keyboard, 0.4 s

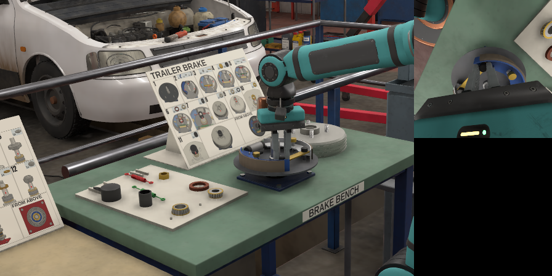R 159 577 1656, 0 100 0, -99 0 -13, 17. Camera 1466, -2 30 95, 100 5 0

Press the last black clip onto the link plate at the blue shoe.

> r7 z15
